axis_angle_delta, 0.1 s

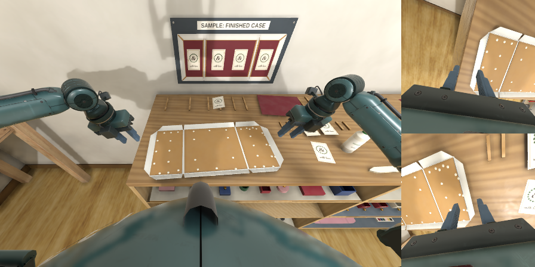R 471 -316 84, 14 20 -97, 6 -98 -19, 41. L 448 250 84, 16 -18 -97, 4 -98 19, 40. Base. Head 0 48. Camera 108 0 488, 67 0 -74, 0 -100 0

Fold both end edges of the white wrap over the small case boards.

right position: 1.3 1.5 -3.2; rotation: 0.44 0.86 0.25 6.8; gripper: 3.9
left position: 0.7 -3.6 -2.9; rotation: -0.53 0.85 0.00 6.7; gripper: 3.8
base: 0.0 0.0 0.0
head: -0.1 0.0
